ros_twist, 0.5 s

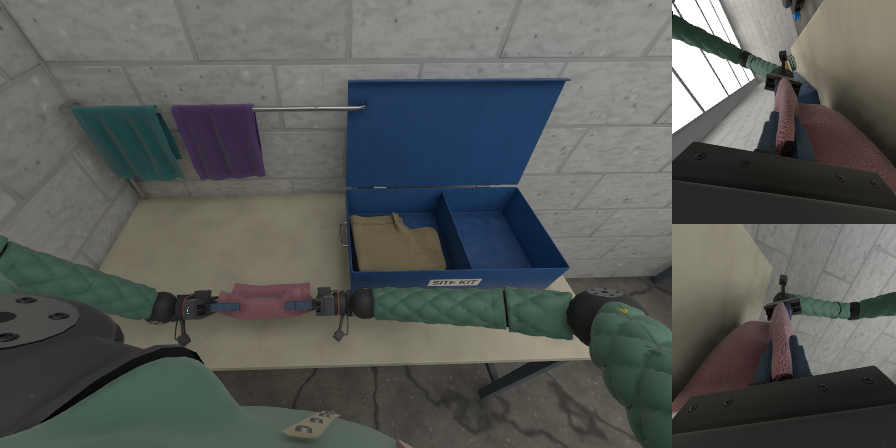R 416 271 116, -37 93 1, -50 -21 84, 16. L 362 407 115, 37 -93 0, 51 21 -84, 16. Base. Head 20 49. Camera 134 34 859, 61 22 -76, 34 -94 0

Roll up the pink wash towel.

right_twist: {linear: {x: 0.001, y: 0.002, z: 0.012}, angular: {x: 0.27, y: -0.69, z: 0.00}}
right_gripper: {position: 0.013}
left_twist: {linear: {x: 0.001, y: 0.001, z: 0.012}, angular: {x: 0.27, y: -0.69, z: 0.00}}
left_gripper: {position: 0.014}
cmd_vel: {linear: {x: 0.000, y: 0.000}, angular: {z: 0.000}}
head: {pan: 0.00, tilt: 0.00}
